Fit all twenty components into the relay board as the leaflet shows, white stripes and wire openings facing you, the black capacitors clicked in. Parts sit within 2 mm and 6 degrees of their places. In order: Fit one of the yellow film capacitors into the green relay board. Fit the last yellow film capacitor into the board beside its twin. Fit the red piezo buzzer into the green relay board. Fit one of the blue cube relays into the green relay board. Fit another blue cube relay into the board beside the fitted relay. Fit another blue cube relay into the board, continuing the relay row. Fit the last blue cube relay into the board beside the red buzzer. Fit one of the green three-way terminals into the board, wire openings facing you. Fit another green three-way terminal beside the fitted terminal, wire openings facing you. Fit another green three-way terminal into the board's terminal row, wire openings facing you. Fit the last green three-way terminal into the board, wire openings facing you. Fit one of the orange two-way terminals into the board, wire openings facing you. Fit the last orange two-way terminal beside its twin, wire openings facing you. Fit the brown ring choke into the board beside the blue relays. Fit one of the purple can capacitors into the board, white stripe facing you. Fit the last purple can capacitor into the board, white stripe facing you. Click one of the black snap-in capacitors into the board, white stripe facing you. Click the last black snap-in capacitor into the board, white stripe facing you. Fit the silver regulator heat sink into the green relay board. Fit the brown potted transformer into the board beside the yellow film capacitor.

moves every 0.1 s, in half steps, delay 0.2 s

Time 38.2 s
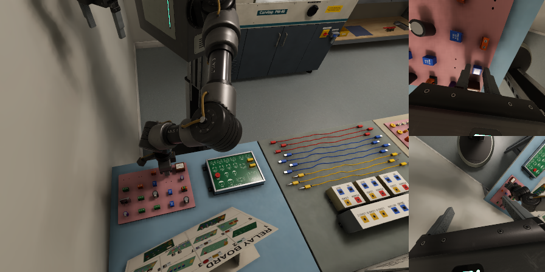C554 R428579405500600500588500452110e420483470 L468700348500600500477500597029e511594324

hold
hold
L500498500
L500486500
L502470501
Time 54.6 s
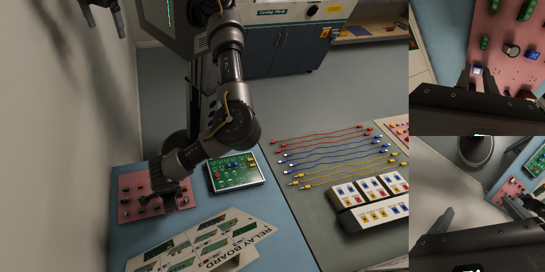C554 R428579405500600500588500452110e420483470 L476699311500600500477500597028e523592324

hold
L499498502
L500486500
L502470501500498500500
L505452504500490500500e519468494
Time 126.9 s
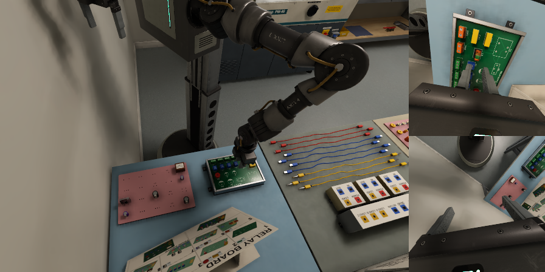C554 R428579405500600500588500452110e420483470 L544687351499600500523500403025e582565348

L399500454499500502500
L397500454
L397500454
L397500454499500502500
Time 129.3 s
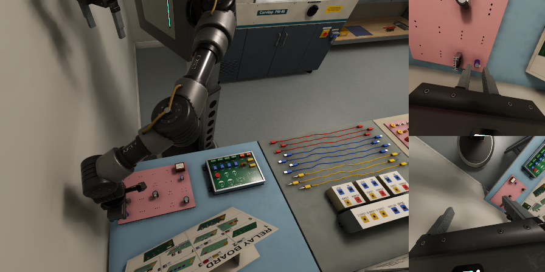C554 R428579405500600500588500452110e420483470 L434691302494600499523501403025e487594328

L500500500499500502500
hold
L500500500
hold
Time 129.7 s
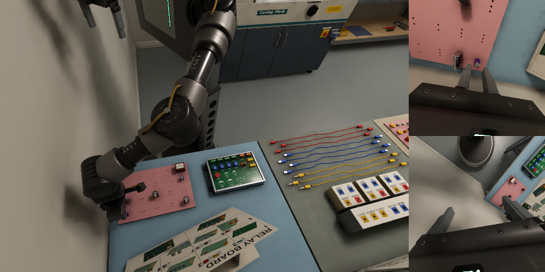C554 R428579405500600500588500452110e420483470 L434691301493600498523500403025e486595329

L500502500
L500512500
L502524501
L502534501
L500536500
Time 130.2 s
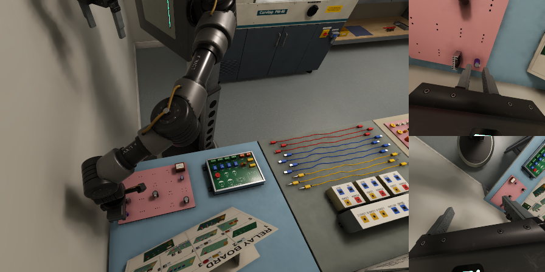C554 R428579405500600500588500452110e420483470 L434692301493600498523500403025e486595329

L497528500
L500516500500500500485
L500506500
hold
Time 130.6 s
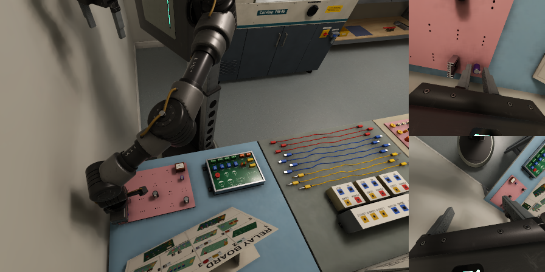C554 R428579405500600500588500452110e420483470 L434699301493600499523500403025e484599331

hold
L499498502
L499486502
L502468501
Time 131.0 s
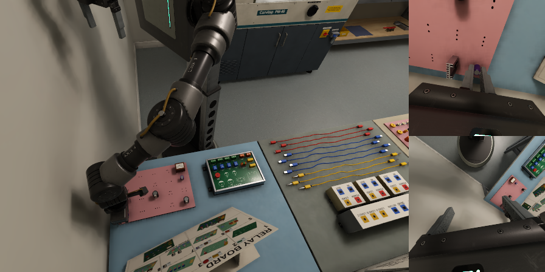C554 R428579405500600500588500452110e420483470 L434699301493600499523500403015e483600332

L509450504500506500500
L521444508500516500500
L540456517500534500500e562462471
L561478526500550500500e571470473
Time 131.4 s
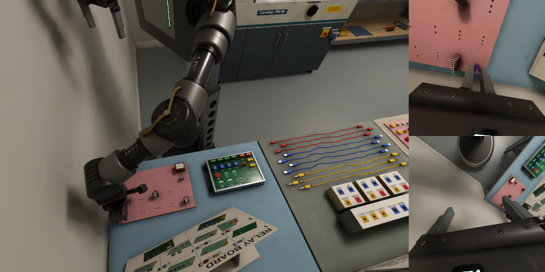C554 R428579405500600500588500452110e420483470 L435691302493600499518500402015e489595328

L580494533500566500500
L593500540501578498500
L602500544501584498500
L602500544501586498500
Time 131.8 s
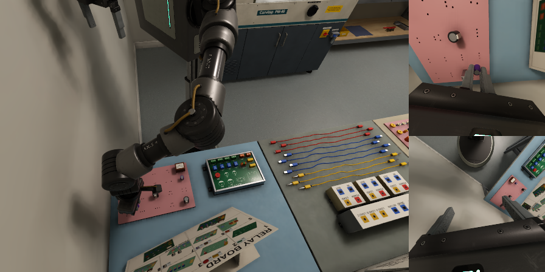C554 R428579405500600500588500452110e420483470 L448688307493600501482499402015e501590324

L603500543502586501500
L600500543502586501500
L602500544500584500500e579476505
L602500544500586500500
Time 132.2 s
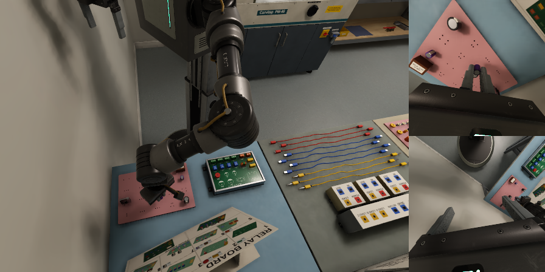C554 R428579405500600500588500452110e420483470 L469688316495600505430500429015e521586322

L600498543501586498500
L603498543501586498500
L603500543500586500500
L605502544500586500500
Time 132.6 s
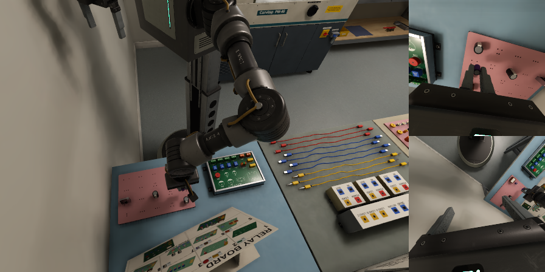C554 R428579405500600500588500452110e420483470 L489688325499600507402500482015e537582324

L601500542500586500500
L601500542501586498500
L603500543501586498500
L601500542500586500500
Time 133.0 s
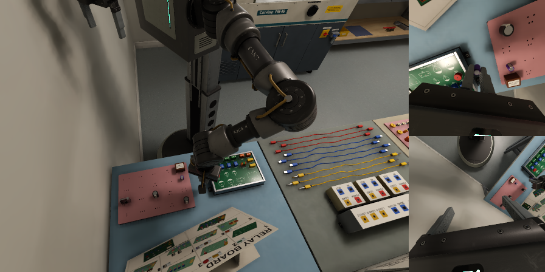C554 R428579405500600500588500452110e420483470 L510688333503600506409500541015e553579329

L595500540500582500500
L586498535500574500500
L573500530502562501500
L556502522502548501500
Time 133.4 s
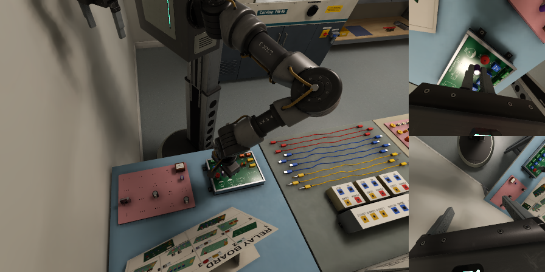C554 R428579405500600500588500452110e420483470 L532688342506600503451500587015e571575339

L536510515500532500500
L523518510500520500500
L510518503500510500500
L502512501500504500500
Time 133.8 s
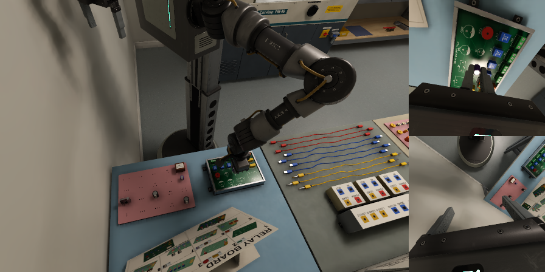C554 R428579405500600500588500452110e420483470 L541690345507600502475500597015e577573343

hold
hold
hold
L500504500
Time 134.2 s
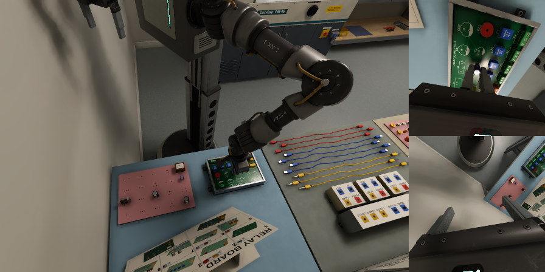C554 R428579405500600500588500452110e420483470 L542692346507600502477500597015e576573343

L500508500500502500500
L500512500
L500512500
L499508502
hold
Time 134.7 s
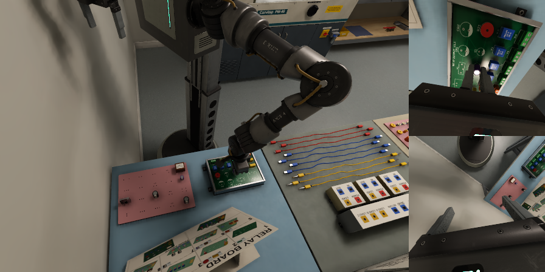C554 R428579405500600500588500452110e420483471 L542693345507600502477500597015e575574342

hold
hold
L500502500500500500510
L500502500500500500505
hold
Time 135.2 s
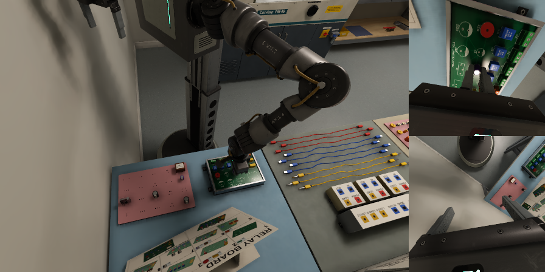C554 R428579405500600500588500452110e420483470 L542694346507600502477500597015e574574342

hold
hold
hold
L497498500
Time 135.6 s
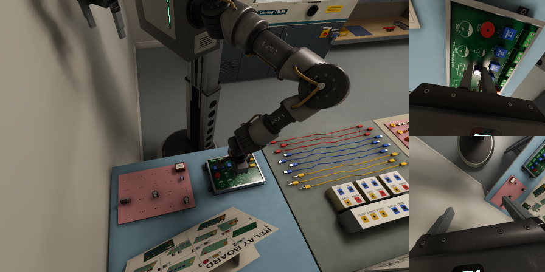C554 R428579405500600500588500452110e420483470 L542694346507600502477500597020e574574342

L498486499
L497472500
L492464501
L481466498500500500505
L458478496499500502500
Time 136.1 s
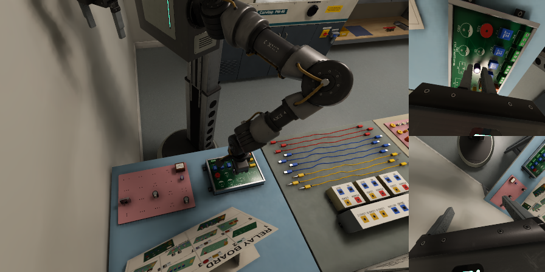C554 R428579405500600500588500452110e420483471 L541690345507600502477500597020e577572343

L438492493
L417500490500500503500
L404500488500500503500
L397500487499500504500
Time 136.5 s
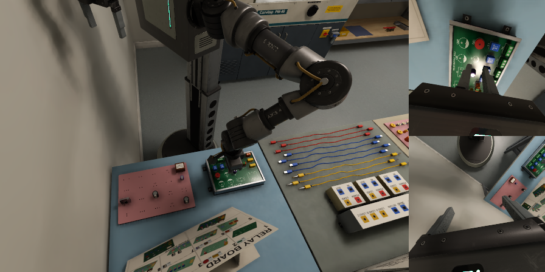C554 R428579405500600500588500452110e420483471 L530687344506600501477500597025e571575339

L394500488e413524452
L396500489499498504500e407520457
L396500489
L404502490499500504500
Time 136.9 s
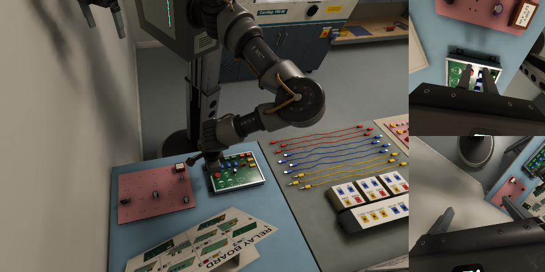C554 R428579405500600500588500452110e420483470 L511687342503600501477500597025e559579332

L410504490
L428512493
L442520494499500502500
L462520497
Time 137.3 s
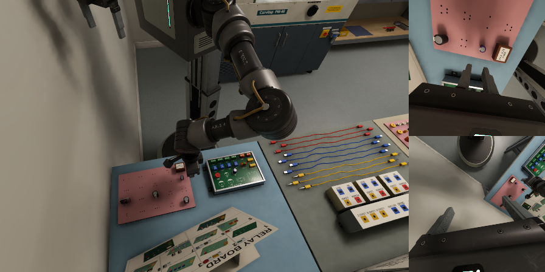C554 R428579405500600500588500452110e420483470 L492688340501600501477500597025e542583326

L478512499
L490506500
L496502499
hold
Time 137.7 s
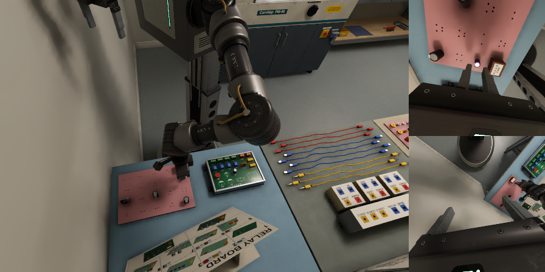C554 R428579405500600500588500452110e420483470 L485691339501600500477500597025e532586324

hold
hold
L500512500
L500524500
L499534502
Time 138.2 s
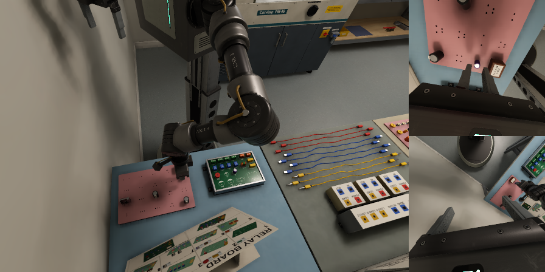C554 R428579405500600500588500452110e420483470 L485692339500600500477500597025e532587324

L500536500
L500528500
L502516501499500502486
hold
